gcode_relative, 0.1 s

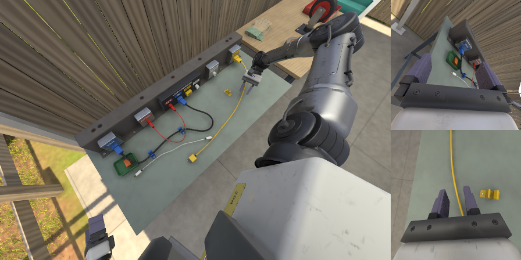R 214 -622 80, 0 72 -69, 100 1 1, 33. L 412 276 161, 88 -41 -24, -14 -70 70, 94. Base. Head -57 69. Camera 190 -47 717, 20 -30 -93, -84 -54 0

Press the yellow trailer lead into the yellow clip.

T1 G91 G1 X-0.5 Y0.9 Z-3.8 A0.0 B-0.1 C0.6 S32.8
